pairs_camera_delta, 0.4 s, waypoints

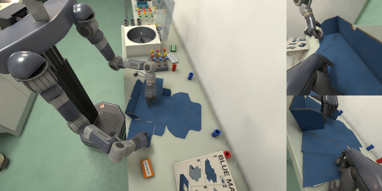R -20 277 828, 9 50 86, 75 -61 27, 28, tips 14 16 107, 16 76 108, 6 44 74, -10 40 66, -21 39 60. L 52 33 976, 23 59 77, 22 -80 55, 54, tips 11 0 125, 13 -94 126, 6 -44 73, -10 -40 65, -22 -40 59. Base. Camera 838, 0 -57 -82

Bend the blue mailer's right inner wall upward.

R: position x=+3 y=-18 z=-12 rotation rx=+5.0 ry=+4.4 rz=-2.9 grip=-1 thumb thumb_x=+4 thumb_y=+1 thumb_z=+0 index index_x=-1 index_y=+0 index_z=+0 middle middle_x=+0 middle_y=+0 middle_z=+0 ring ring_x=+0 ring_y=+0 ring_z=+0 little little_x=+0 little_y=+0 little_z=+0 | L: position x=+0 y=+8 z=+16 rotation rx=+0.4 ry=-0.9 rz=+0.8 grip=+6 thumb thumb_x=+3 thumb_y=+4 thumb_z=-1 index index_x=+2 index_y=-4 index_z=+0 middle middle_x=+0 middle_y=+0 middle_z=+0 little little_x=+0 little_y=+0 little_z=+0 | base forward=+0 left=+0 turn_left=+0.0
